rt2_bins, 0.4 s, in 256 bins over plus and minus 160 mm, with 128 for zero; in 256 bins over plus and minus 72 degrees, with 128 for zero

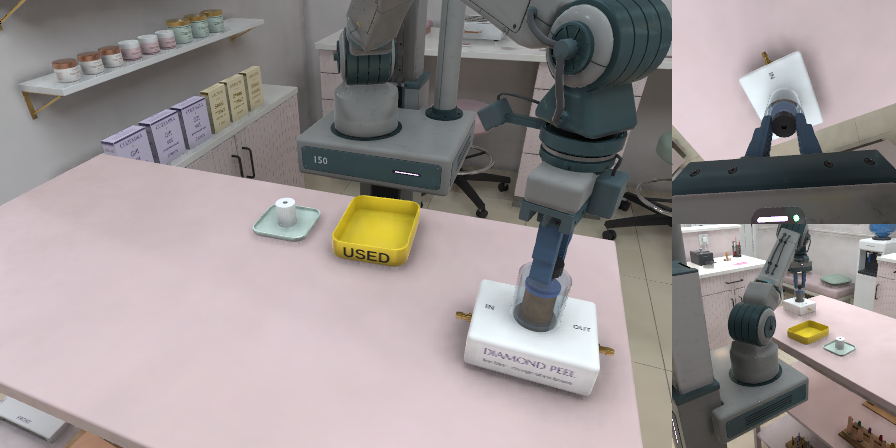R 579 403 133, 0 0 -100, -96 29 0, 28. Base. Camera 1031 366 445, -76 -36 -54, -40 92 -4

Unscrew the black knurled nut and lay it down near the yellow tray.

0 127 127 128 128 127 212 255 128 128 128
